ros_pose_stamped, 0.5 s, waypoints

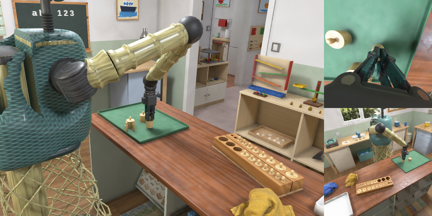R 588 49 86, 0 -1 -100, -21 -98 1, 6. Base. Camera -284 -1191 727, 57 74 -36, 80 -60 3
pose: {position: {x: 0.5881, y: 0.0492, z: 0.0858}, orientation: {x: 0.994, y: -0.105, z: -0.001, w: 0.004}}
gripper: {position: 0.0058}
base: {forward: 0.0000, left: 0.0000, turn_left: 0.000}

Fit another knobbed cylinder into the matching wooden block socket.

pose: {position: {x: 0.6108, y: -0.0238, z: 0.1501}, orientation: {x: 0.995, y: -0.103, z: -0.002, w: 0.001}}
gripper: {position: 0.0000}
base: {forward: 0.0003, left: 0.0000, turn_left: -0.001}
